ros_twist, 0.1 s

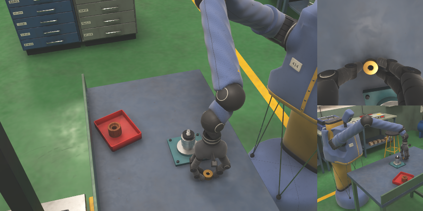R 813 115 883, 0 0 -100, 81 -59 0, 32, tips 0 -29 177, 15 25 178, -15 25 178. Base. Camera 1359 667 1886, -40 -64 -66, -82 57 -5

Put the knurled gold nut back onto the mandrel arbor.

twist: {linear: {x: 0.000, y: 0.000, z: 0.000}, angular: {x: 0.00, y: 0.00, z: 0.00}}
gripper: {position: 0.013}
thumb: {thumb_x: 0.000, thumb_y: 0.126, thumb_z: -0.040}
index: {index_x: 0.000, index_y: -0.076, index_z: -0.022}
middle: {middle_x: 0.000, middle_y: -0.079, middle_z: -0.017}
cmd_vel: {linear: {x: 0.000, y: 0.000}, angular: {z: 0.00}}
